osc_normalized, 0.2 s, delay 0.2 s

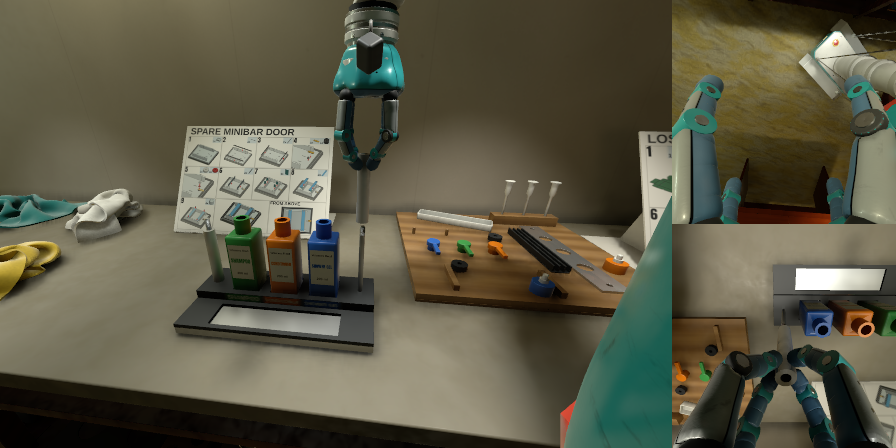R 362 -349 1045, 1 0 -100, 99 -13 1, 12, tips 0 -11 123, 13 0 123, 0 14 124, -12 0 124. L 347 300 1224, 0 0 -100, 0 -100 0, 126, tips 0 73 123, 73 0 123, 0 -73 123, -73 0 123. Base. Head -46 23. Camera 141 -66 1105, 64 -66 -39, -72 -70 0

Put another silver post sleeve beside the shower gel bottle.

[0.006, 0.001, -0.033, 0.000, 0.000, 0.000, 1.00, 0.000, 0.000, 0.000, 0.000, 0.000, 0.000, 0.000, 0.000, 0.000, 0.000, 0.000, 0.000, 0.000, 0.000, 0.000, 0.000, 0.000, 0.000, -1.00, 0.000, 0.000, 0.000, 0.000, 0.000, 0.000, 0.000, 0.000, 0.000, 0.000, 0.000, 0.000, 0.000, 0.000, 0.000, 0.000, 0.000]
